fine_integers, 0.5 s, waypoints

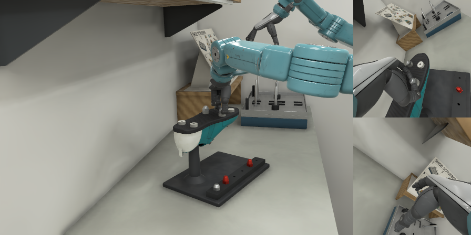R 533 -195 353, 0 0 -100, 100 0 0, 96, tips 15 -12 123, 21 106 124, 4 106 125. L 549 224 196, 0 0 -100, -64 77 0, 7, tips 18 -30 107, 18 -62 108, 6 -43 66. Base. Camera 197 1125 470, 47 -84 -28, -88 -48 -5
53289,-19549,35273,-22214,-22201,15,9600,1503,-1201,12308,2122,10562,12426,404,10631,12533,54917,22365,19578,-10635,29547,4,702,1807,-3050,10663,1821,-6173,10773,634,-4329,6591,0,0,0

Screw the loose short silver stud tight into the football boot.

53237,-19558,35330,-22212,-22202,2,9600,1500,-1198,12309,2123,10560,12426,403,10630,12534,54614,22422,19550,-22973,21441,82,1519,1643,-2466,10639,1714,-6766,10751,634,-4332,7200,10,-4,-1
